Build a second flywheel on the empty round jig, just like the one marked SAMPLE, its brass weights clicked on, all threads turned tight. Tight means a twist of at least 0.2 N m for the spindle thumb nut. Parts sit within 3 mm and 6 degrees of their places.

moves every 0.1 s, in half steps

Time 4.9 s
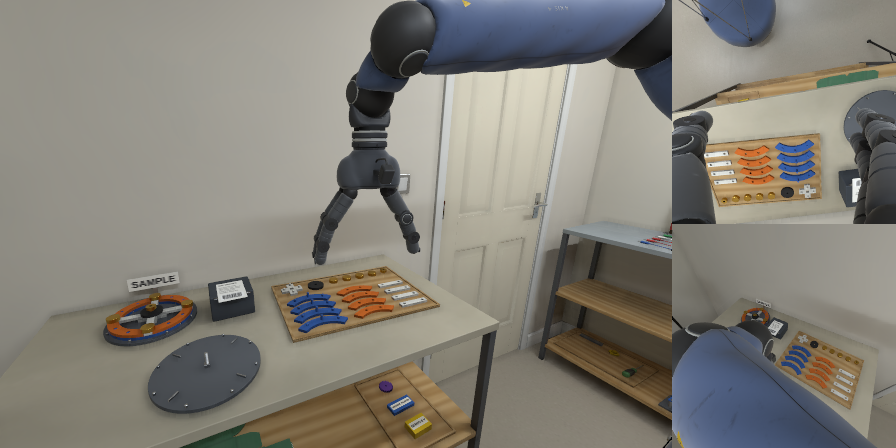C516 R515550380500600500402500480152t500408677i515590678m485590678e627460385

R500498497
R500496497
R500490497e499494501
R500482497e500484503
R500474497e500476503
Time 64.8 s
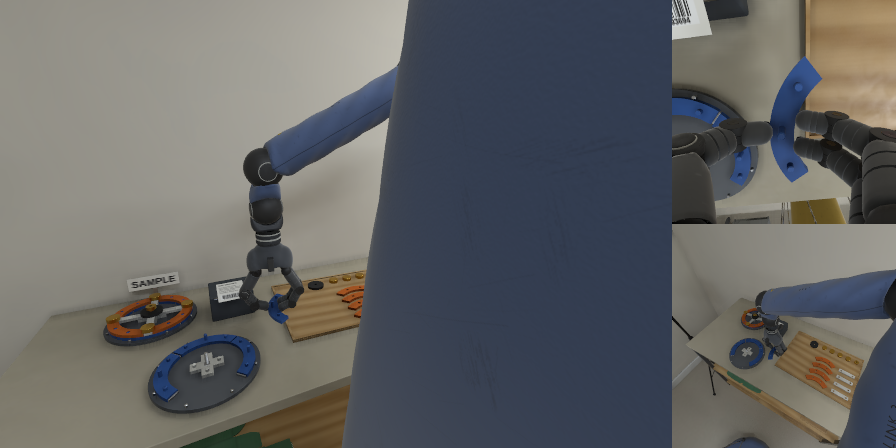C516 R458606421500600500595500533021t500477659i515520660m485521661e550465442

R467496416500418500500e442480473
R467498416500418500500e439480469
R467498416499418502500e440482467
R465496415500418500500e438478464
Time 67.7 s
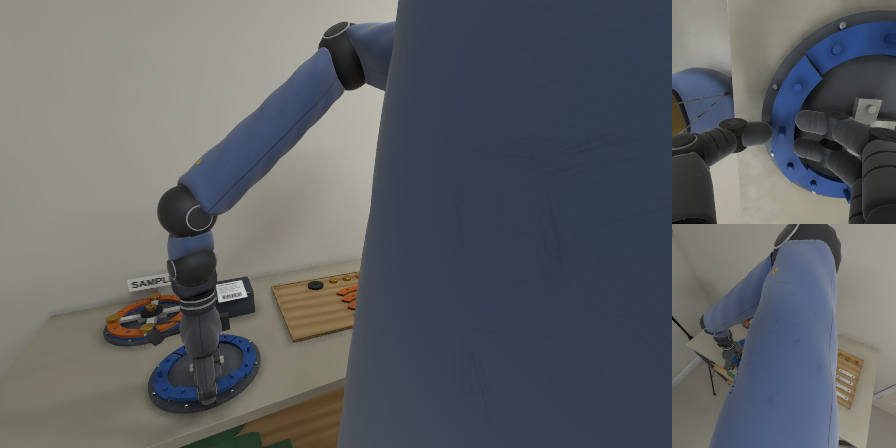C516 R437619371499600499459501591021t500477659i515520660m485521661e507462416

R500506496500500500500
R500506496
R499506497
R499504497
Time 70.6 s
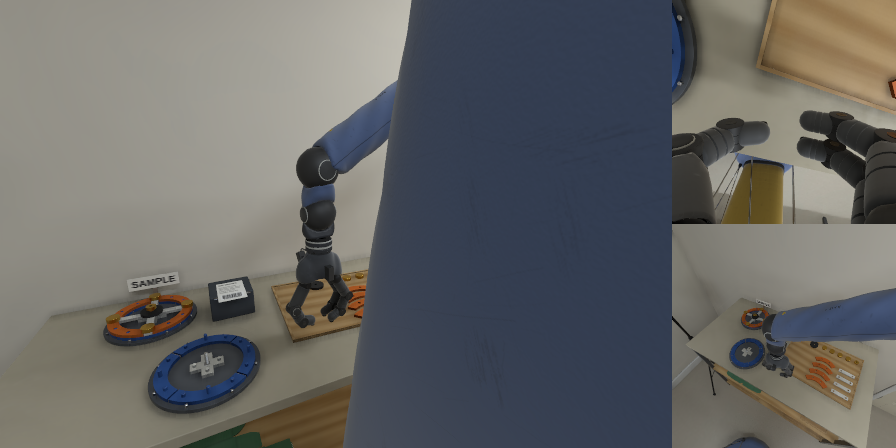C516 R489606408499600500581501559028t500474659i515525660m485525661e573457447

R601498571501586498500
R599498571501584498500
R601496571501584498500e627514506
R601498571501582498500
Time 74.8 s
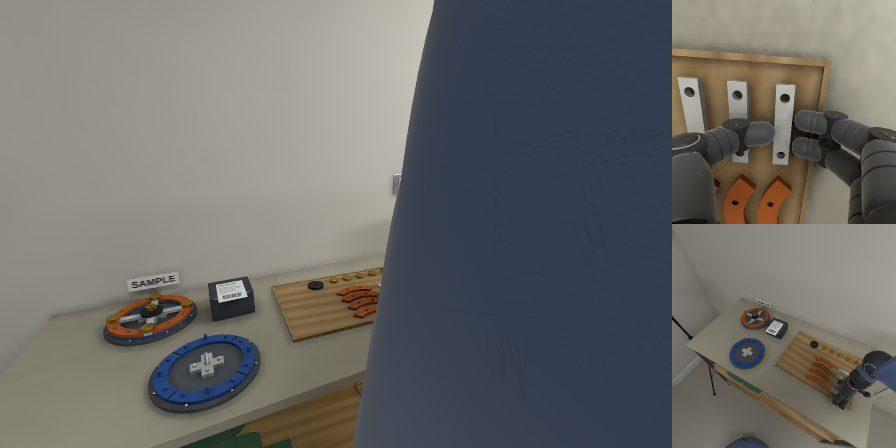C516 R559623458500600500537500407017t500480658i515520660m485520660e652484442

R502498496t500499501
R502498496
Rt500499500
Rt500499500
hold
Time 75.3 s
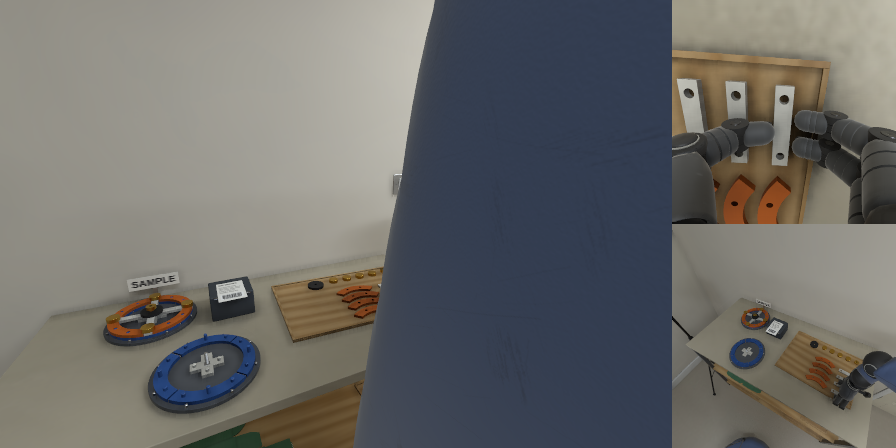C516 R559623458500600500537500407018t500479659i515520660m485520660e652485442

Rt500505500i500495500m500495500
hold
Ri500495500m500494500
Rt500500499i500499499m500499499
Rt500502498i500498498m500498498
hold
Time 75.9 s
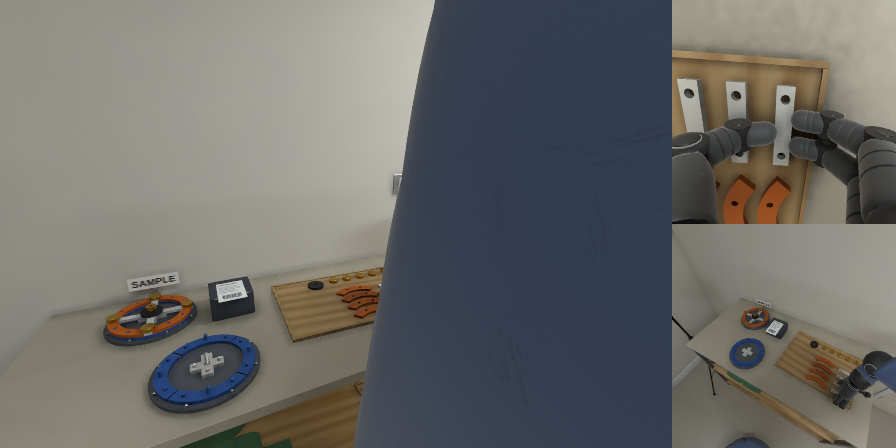C516 R559623458500600500537500407011t500482658i515516659m485516660e652485442

Rt500503499i500498499m500498499
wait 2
Ri500498500
hold
Rt500504498i500497499m500497499
Ri500496499m500496499
R499494497t500505498
R499484497t500506497i500495498m500495498
R497468496t500507497
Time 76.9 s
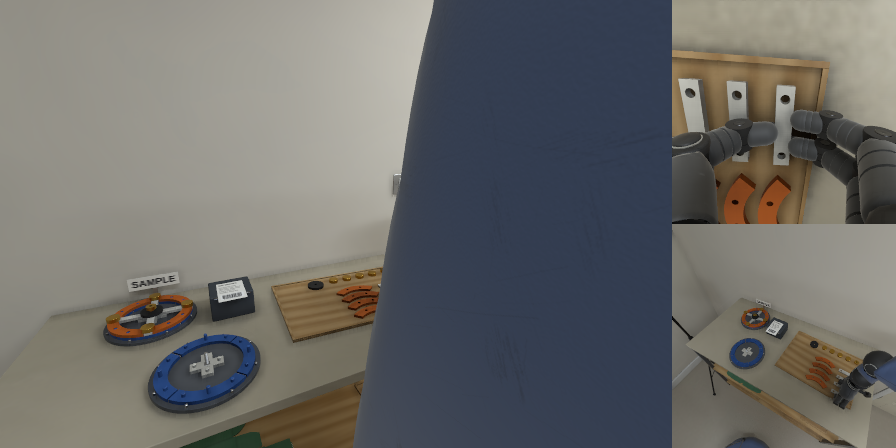C516 R559622458500600500537500407010t500482659i515515660m485515660e652484441

R494444495t500507496i500494497m500494497
R478430486e496470500
R444436469e457468514
R409450454e424474526
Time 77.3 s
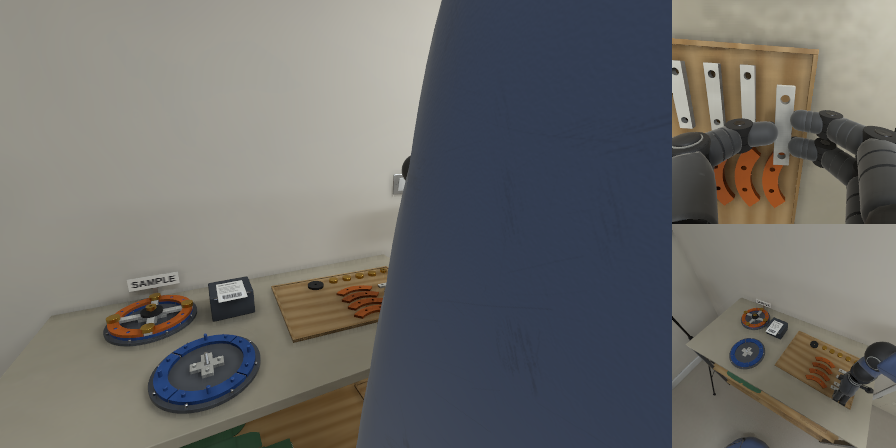C516 R553609455499600500537500407010t500482659i515515660m485515660e650478442

R392472443e403488531
R387486440e394494531
R388496438500498500500
R388496438
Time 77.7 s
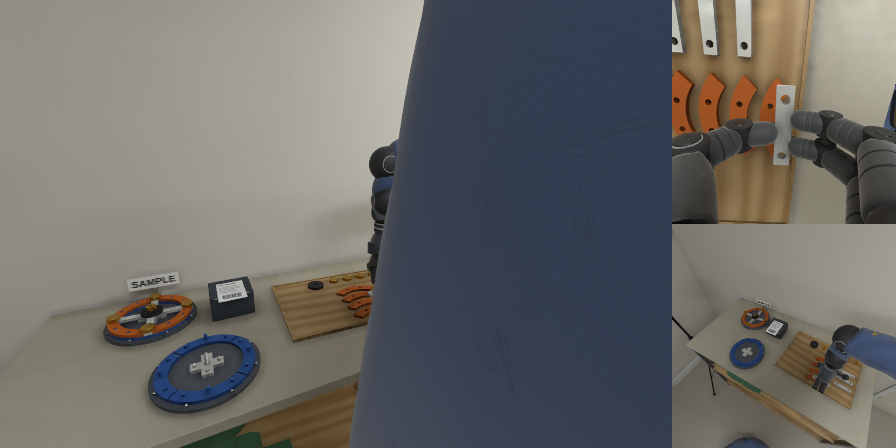C516 R530606444500600500538500407010t500482659i515515660m485515660e627476449

R389498437e385506518
R388496438499498502500e382504512
R386498437e382506507
R387498436e385510502
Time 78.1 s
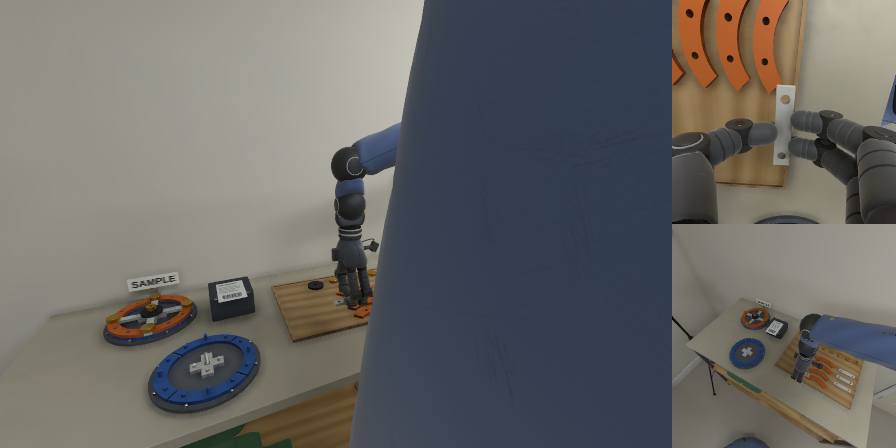C516 R506606431500600500539500408010t500482659i515515660m485515660e601476452

R388498438e383512496
R390496439502498501500e387512492
R388496438e384510486
R390500437499498502500e385514479
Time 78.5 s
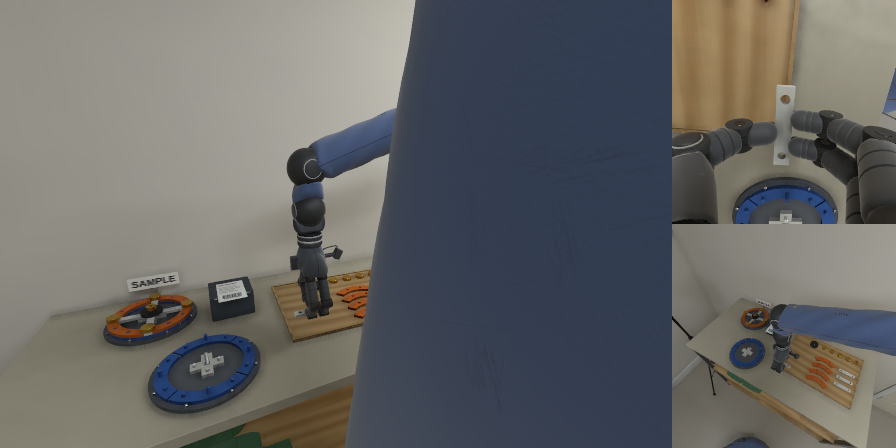C516 R481606419500600500539500408010t500482659i515515660m485515660e574478450

R388496438e389510475
R390498439e388514468
R390498439502498501500e390516464
R387494440e394512462
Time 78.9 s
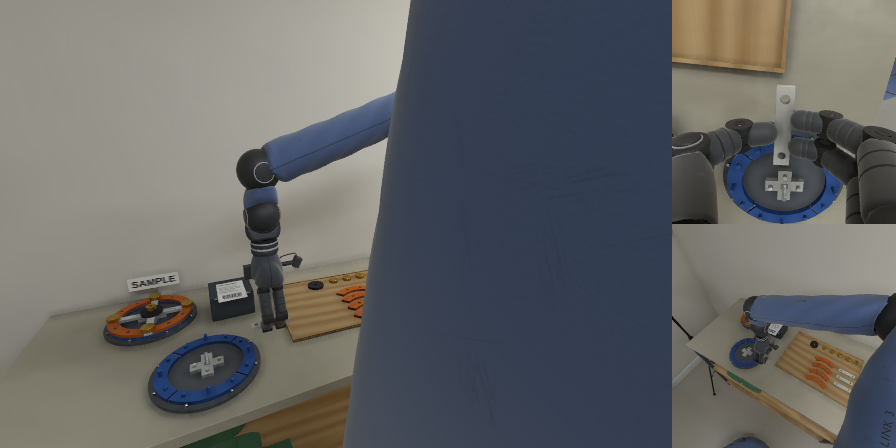C516 R457606406500600500540500408010t500482659i515515660m485515660e549480444

R389498437e393514454
R389500437501498503500e398516450
R390500439e398514444
R394500444e407512444
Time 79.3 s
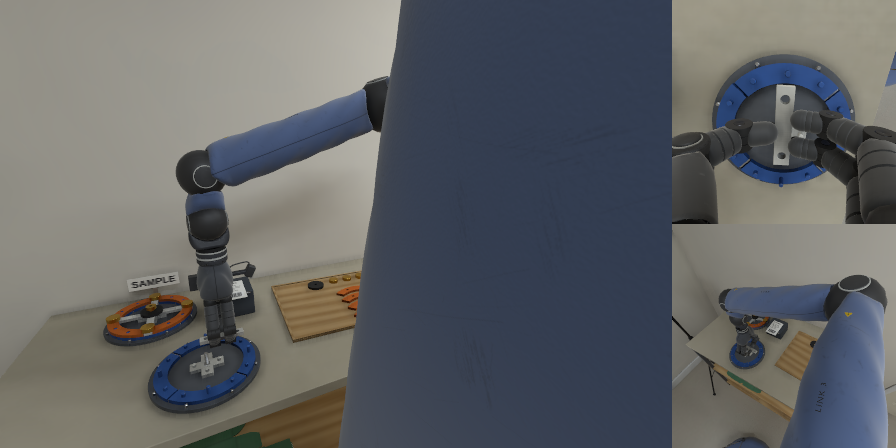C516 R433606394500600500541500409010t500482659i515515660m485515660e525482433

R406506447e415516443
R424516455
R448526469t500508495m500494498
R472534484
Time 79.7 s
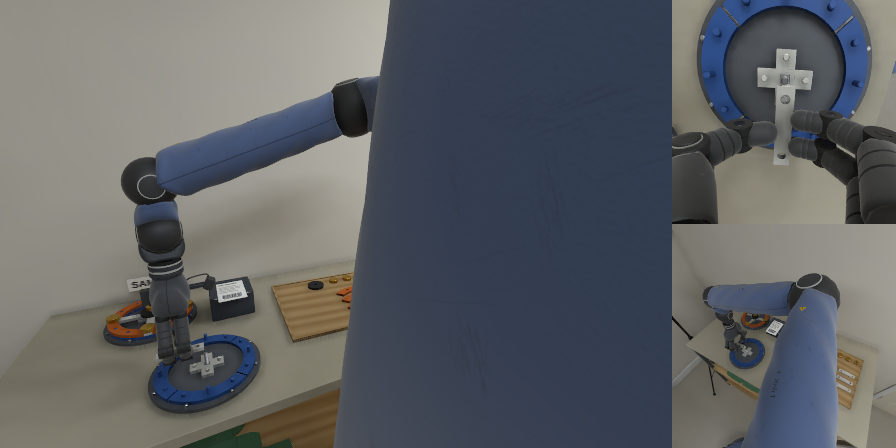C516 R416610385500600500541500409010t500482659i515515660m485515660e510486422

R488526494
R499518497
hold
hold
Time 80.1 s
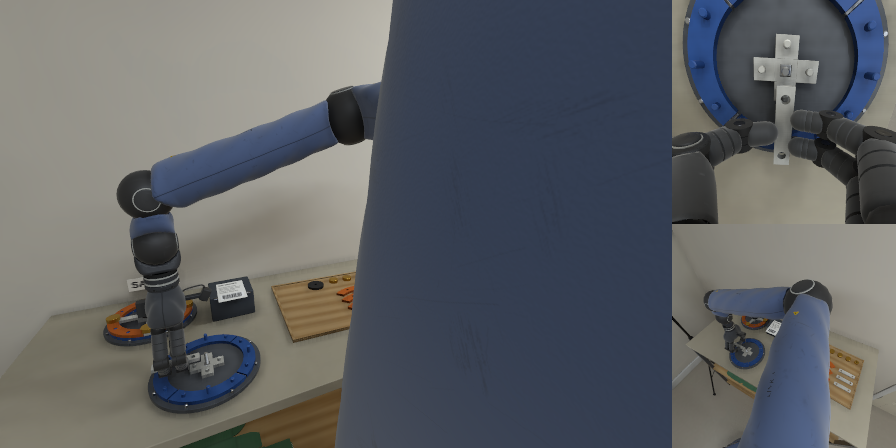C516 R414614384499600500541500409010t500482659i515515660m485515661e508489421

hold
R499498497
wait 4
R501498498
R500500500498500499500
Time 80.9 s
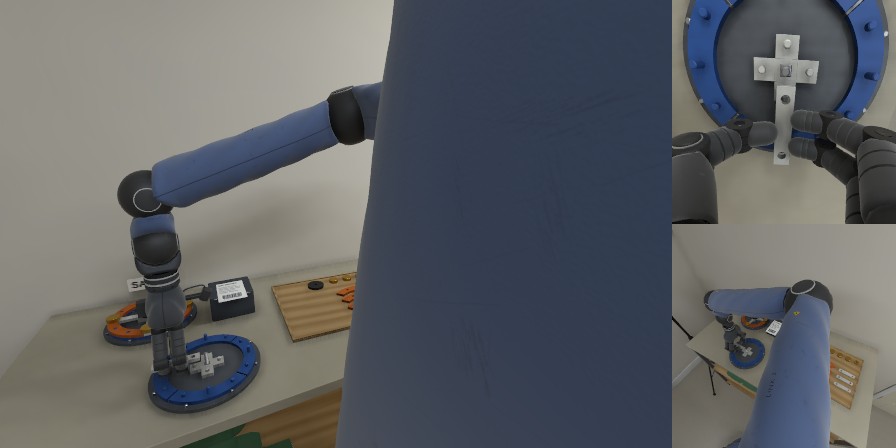C516 R414614384499600500541500409010t500482659i515515660m485515661e508489421

R500504500
R500506500
R499508497
R500508496
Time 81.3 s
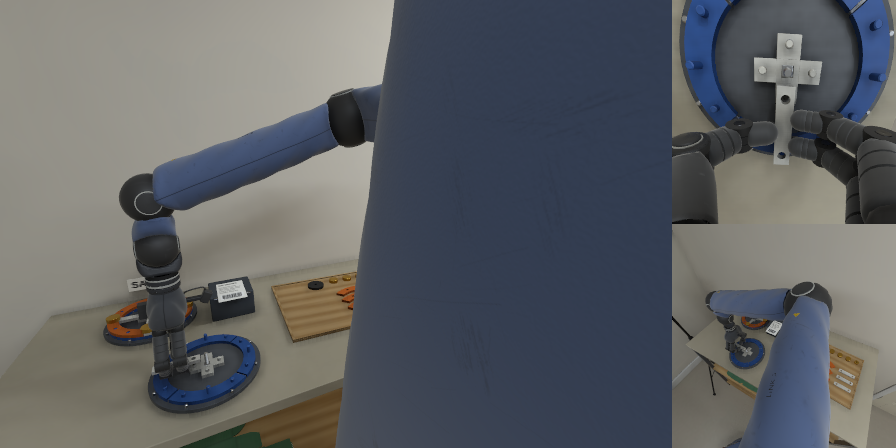C516 R414616385499600499541500409010t500482659i515515660m485515661e508490421

R500510496
R502510496
R501508498
R499508497
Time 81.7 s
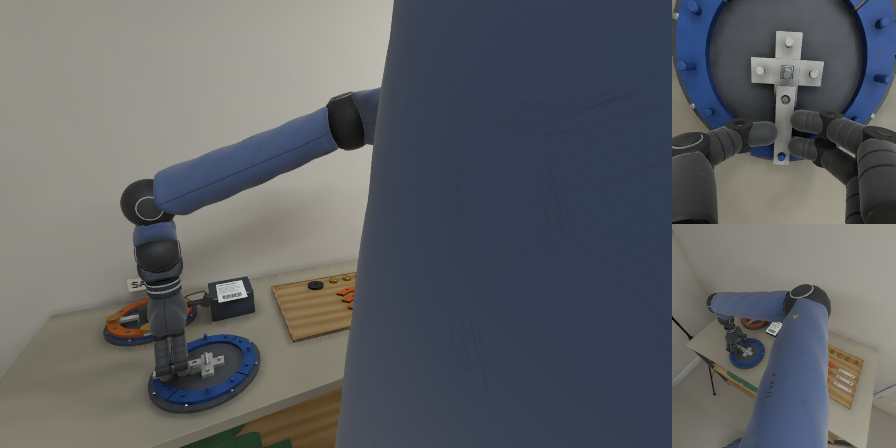C516 R414619385499600499541500409010t500482659i515515660m485515661e508492421

R499506497
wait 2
Rt500506497i500496498m500496498
R499502497t500501500i500499500m500499500
R499500497t500499500i500501500m500501500
Rt500497500i500503500m500503500
R501496498t500496500i500504500m500504500
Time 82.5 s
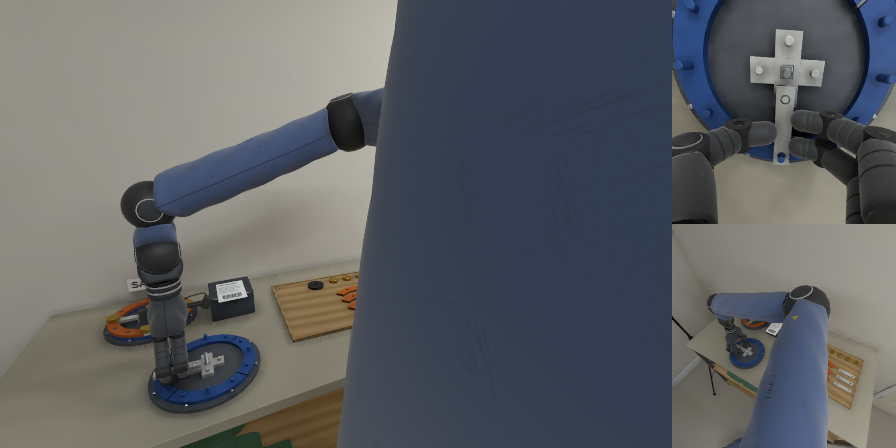C516 R414619385499600499541500409012t500481659i515516660m485516660e508493421

R501492498
R499482497i500502500m500502500
R502472496
R512454504t500501500
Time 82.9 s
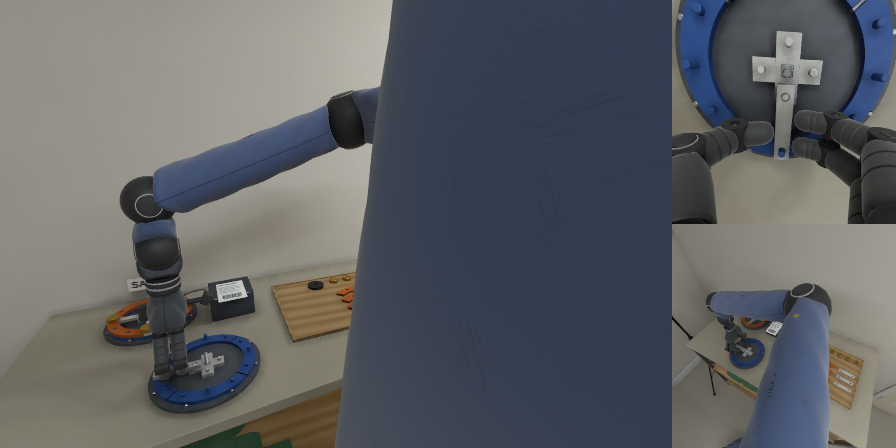C516 R414616385499600499541500409019t500478659i515519660m485519660e509491421

R528442516
R560448537e557462542
R588466552e583468558
R603482562498502499500
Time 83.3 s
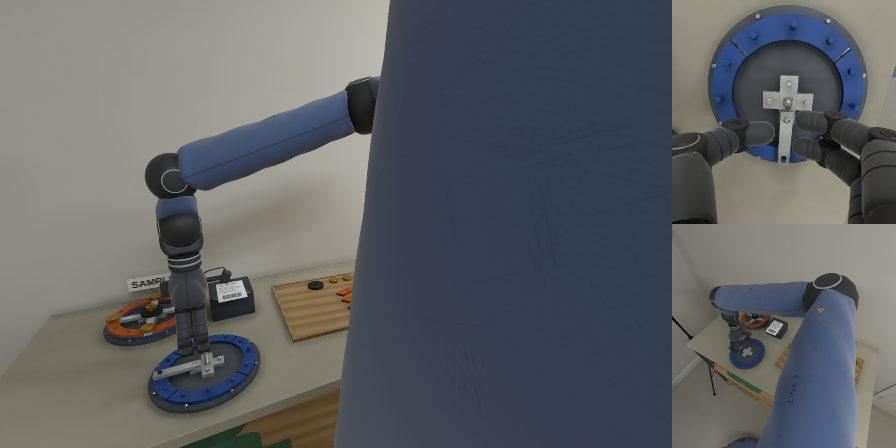C516 R426607392499600500541500409018t500479659i515520660m485520660e521483430

R608492566
R608498566
R607498563e603492548
R607498563e603486541
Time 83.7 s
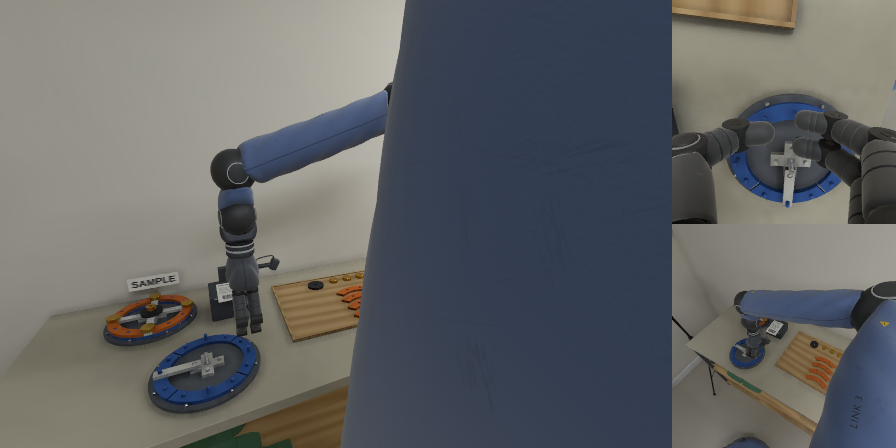C516 R450606406499600499540500409018t500479659i515520660m485520660e544481442

R607498563499502497500
R608498562
R609498564501502498500
R609498564e615492525
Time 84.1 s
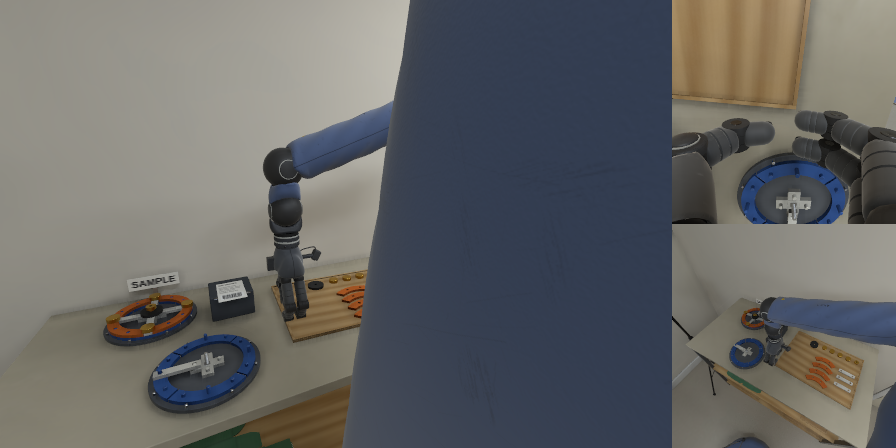C516 R473606420499600499539500408018t500479659i515520660m485520660e569479449

R607498563e608490517
R604496564e608494512
R609500564499502497500e613500508
R607496563e611498503
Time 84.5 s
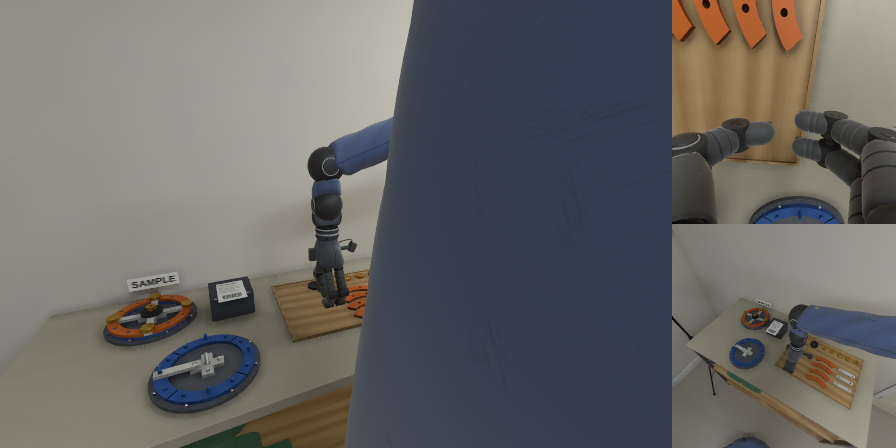C516 R497606434499600499539500408018t500479659i515520660m485520660e594476452

R608498562501502498500e611500498
R607494563e609498493
R607498563e609498488
R607498563e607502485
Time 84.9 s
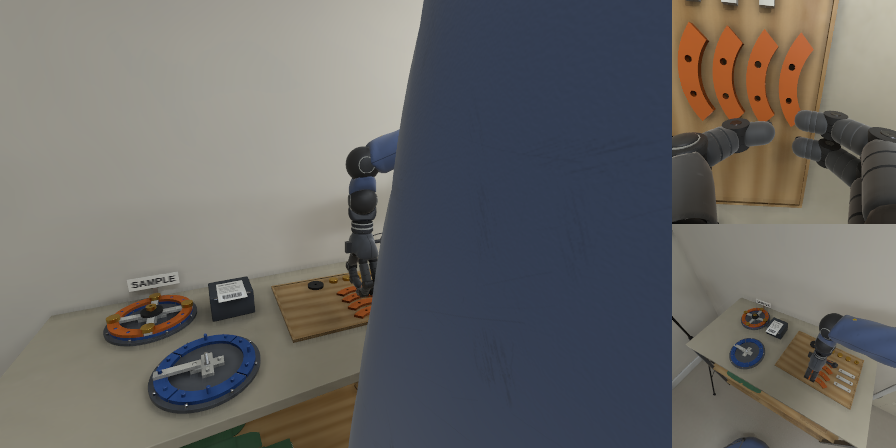C516 R520606448499600499538500408018t500479659i515520660m485520660e618476450

R606496565501502498500e604500481
R607500563e599506478
R603504562e591510477
R592514553e574514479
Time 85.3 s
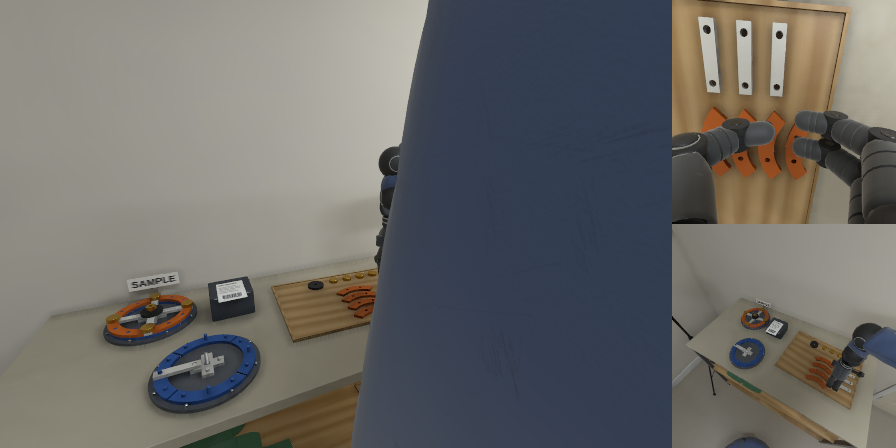C516 R543606462500600499537499407018t500479659i515520660m485520660e640476445

R575524543e556516483
R545534525e529518492
R521542511e504522500
R504536500
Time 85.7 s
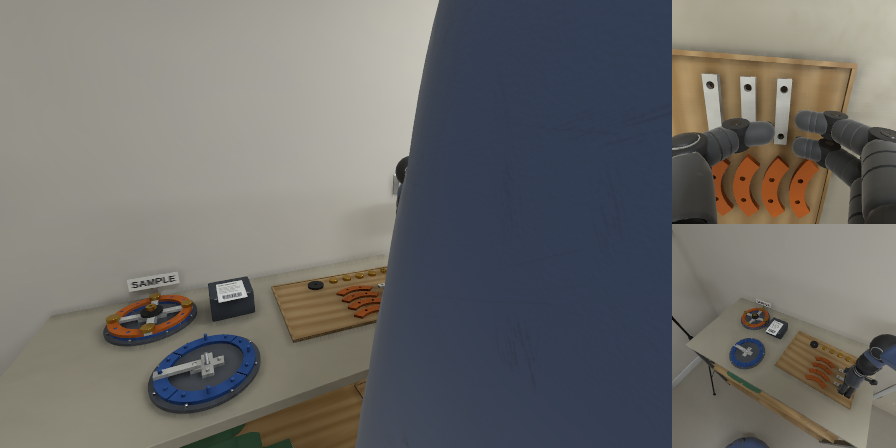C516 R555614469500600499537499407018t500479659i515520660m485520660e647480443

R501520498
R499506497
hold
hold
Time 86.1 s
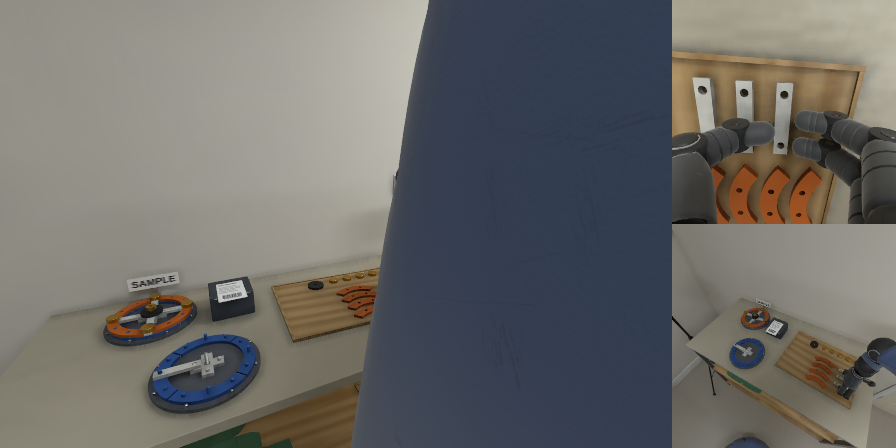C516 R555617469500600500537499407018t500479659i515520660m485520660e647481444

R499498497500502500500
hold
hold
R499504497
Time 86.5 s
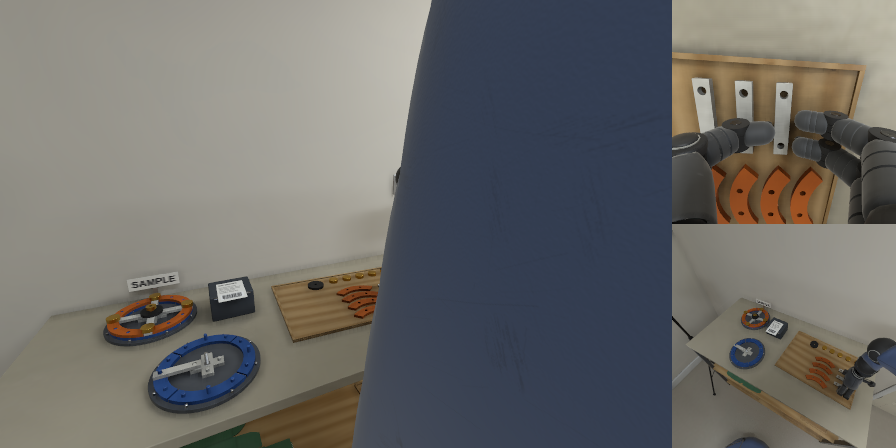C516 R555618469500600499536499407018t500479659i515520660m485520660e647481444

R499512497
R499518497
R499518497
R499514497
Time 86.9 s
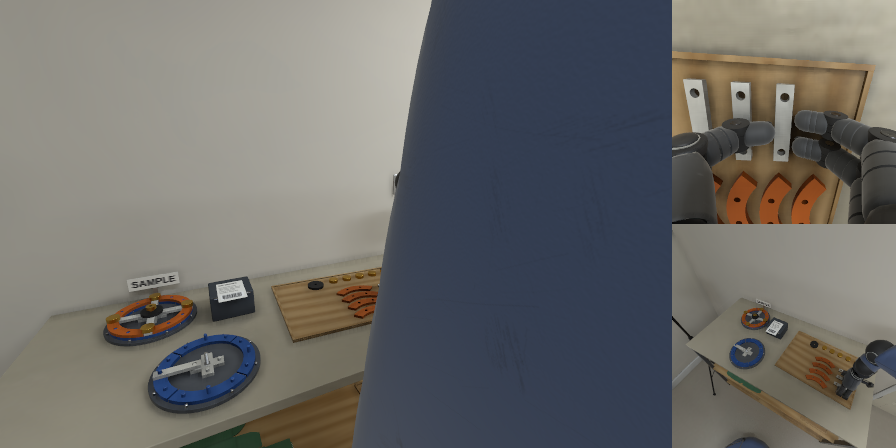C516 R555622469500600499536499407018t500479659i515520660m485520660e645483444

R499506497
hold
R500500496t500499500
hold
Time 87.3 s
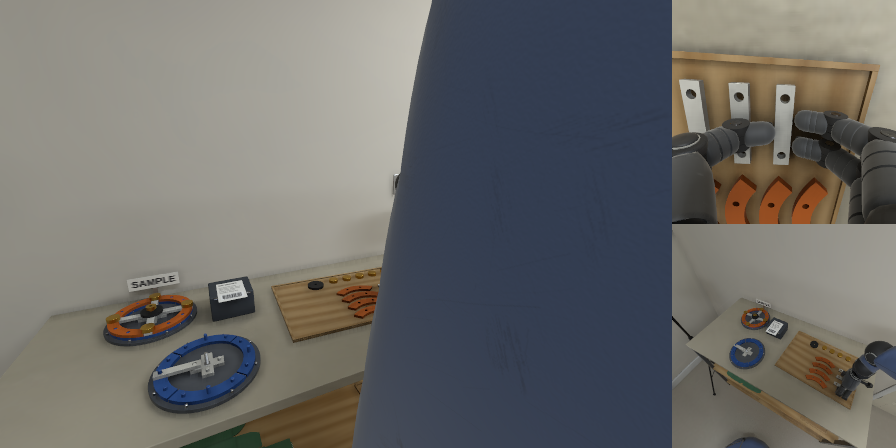C516 R555622469500600500536500407017t500480658i515520660m485520660e645484444

hold
Rt500501501i500498500m500498500
Rt500504501i500495500m500494500
Ri500495500
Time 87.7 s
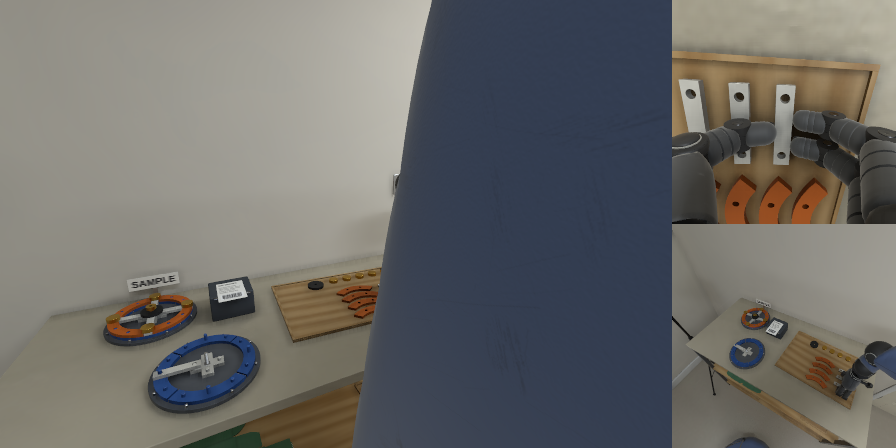C516 R555623469500600500536500407012t500482659i515517660m485517661e645484444

Rt500504501i500495500m500494500
Rt500501499i500499499m500498499
Rt500502498i500498498m500497498
hold
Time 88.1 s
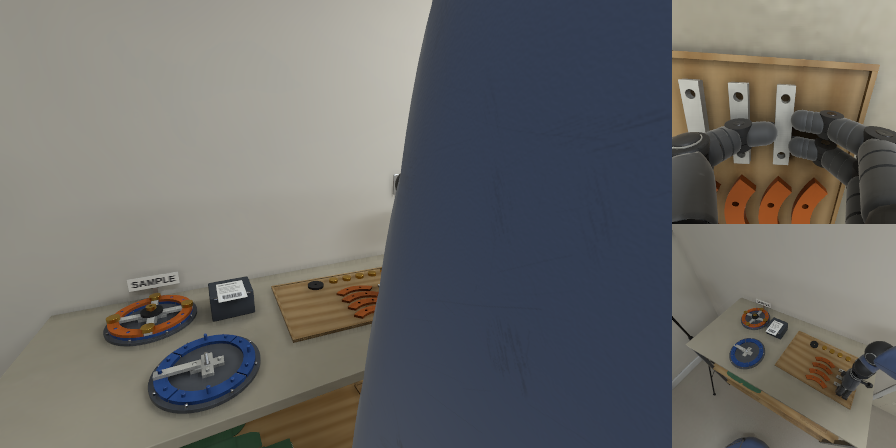C516 R555623469500600499536499407011t500482658i515516660m485516661e645484444

hold
hold
hold
R501488498
R499472497
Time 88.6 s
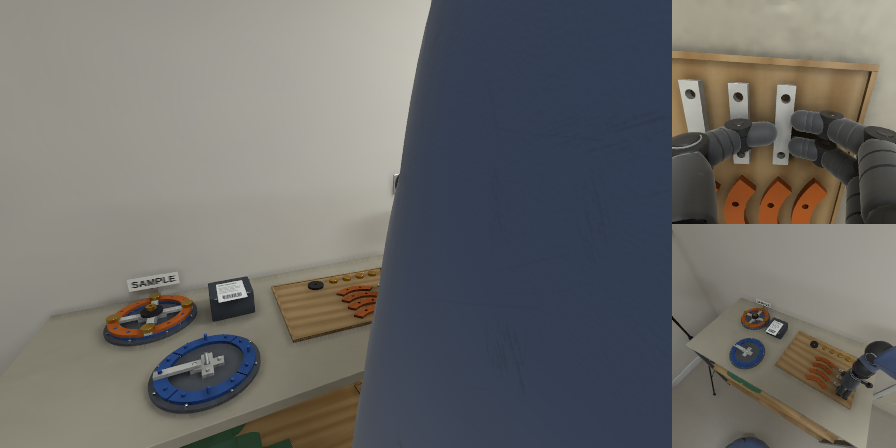C516 R555622469500600499536499407011t500482658i515516659m485516660e646484444

R494448495t500503499i500498500
R484430487t500504498m500497498e504468497
R454432467500498500500i500497499m500496498e477466506
R422446447t500505498i500496499e444476517
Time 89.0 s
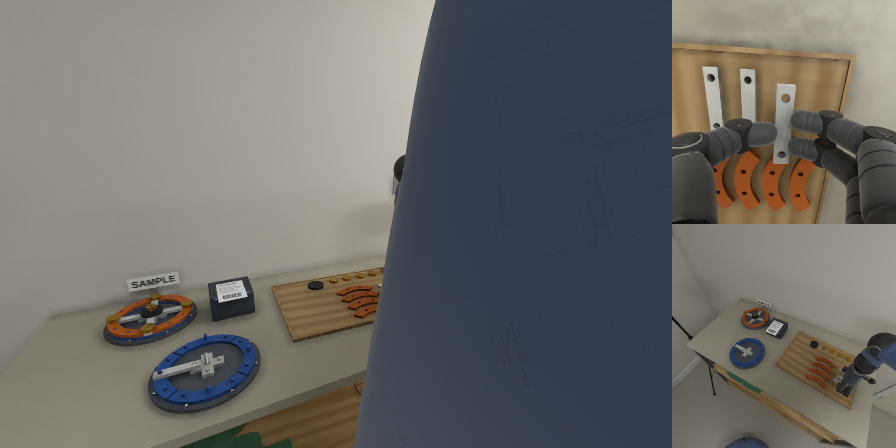C516 R550610466499600500537500407011t500482658i515515660m485515660e645478444

R400468436501498498500m500495498e418486523
R393484432t500506497i500496498e404496525
R393494428500498500500t500507496i500495497m500494497e399500522
R393496428
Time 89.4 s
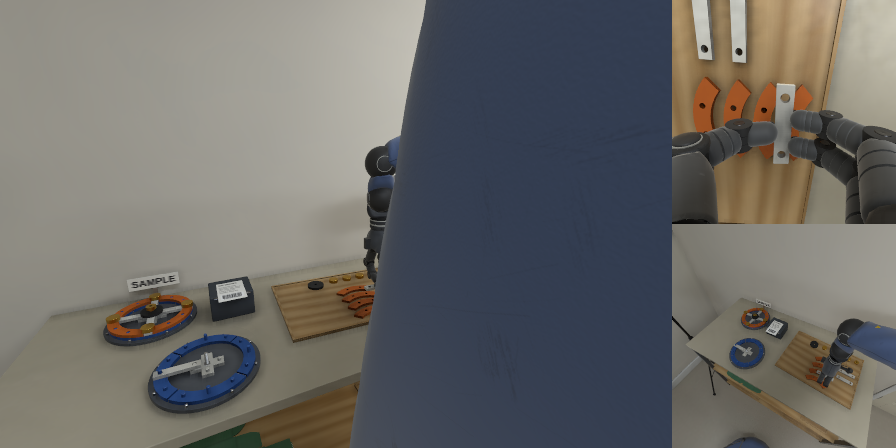C516 R528606453500600500538500408010t500482659i515515660m485515660e625475449

R394498426499498502500
R394496426
R393496428500496500500e386506507
R395498429t500508496i500494498m500493497e386504503
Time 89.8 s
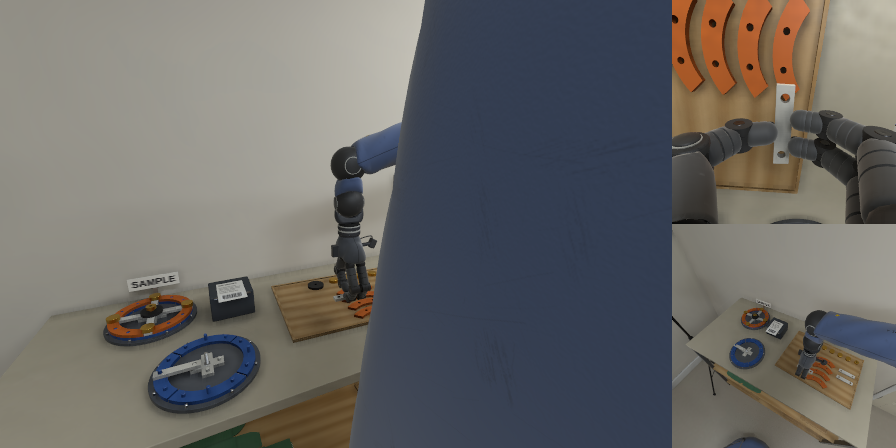C516 R508606440500600500539500408010t500482659i515515660m485515660e602476452

R391498429499498502500e389506497
R393498428499498502500e387510492
R395496429e392512488
R395496429499498502500e387512480
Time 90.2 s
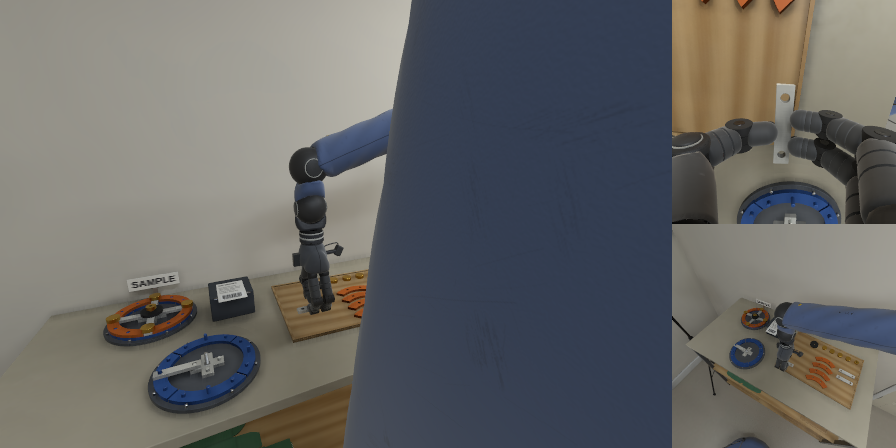C516 R482606423500600500541500409010t500482659i515515661m485515661e576477451

R396498427
R395496429500498500500
R395500429500496500500
R396500431e392510461
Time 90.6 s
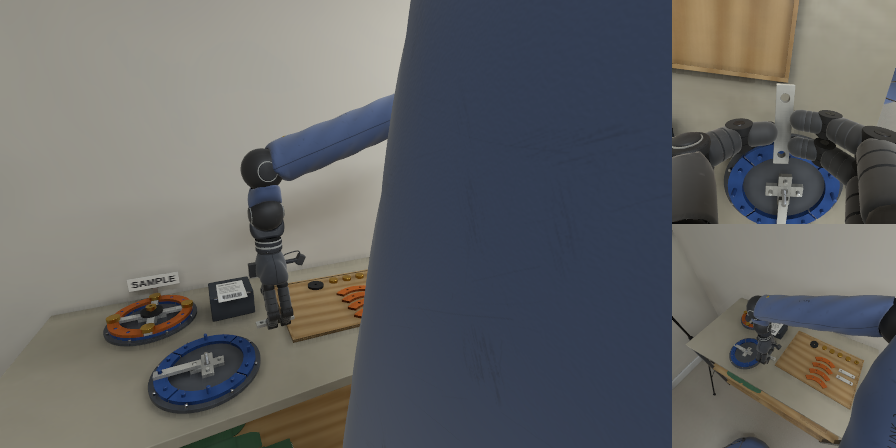C516 R459606409501600499543499410010t500482659i515515661m485515661e551480445

R407506437
R423512445
R448524462
R467532477
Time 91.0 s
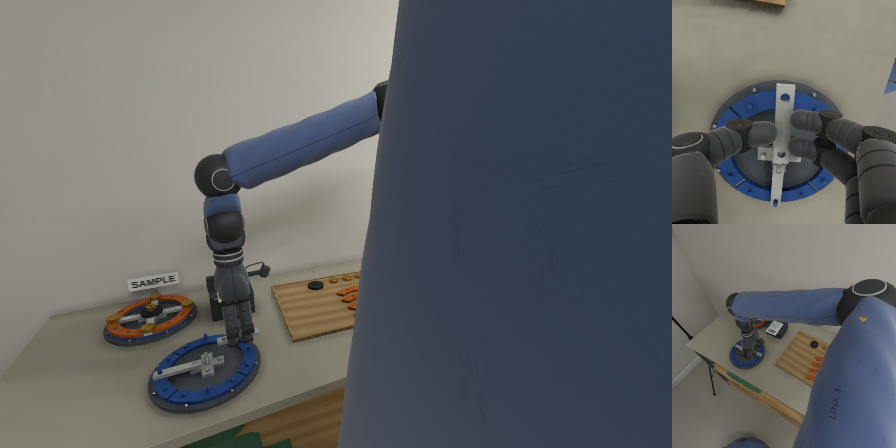C516 R443609398501600499543499410010t500482659i515515661m485515661e533483437

R486530488
R498520495
R501508498
hold
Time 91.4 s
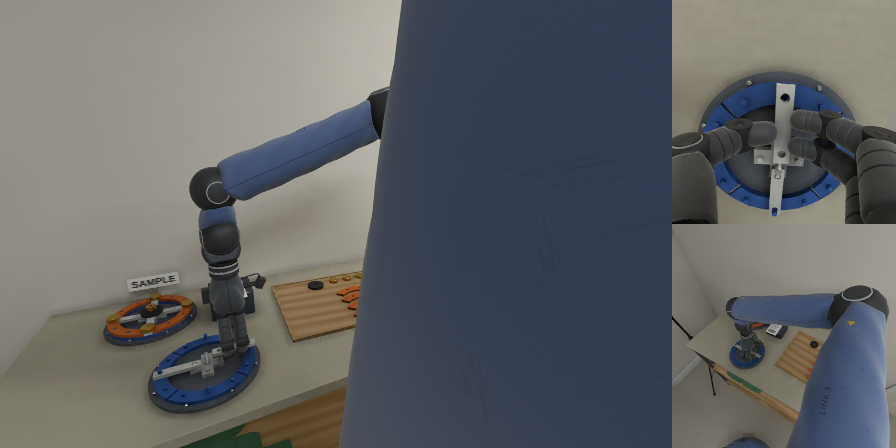C516 R441614396501600499543499410010t500482659i515515661m485515661e531487436

hold
hold
hold
R498500499498502499500
R498502499
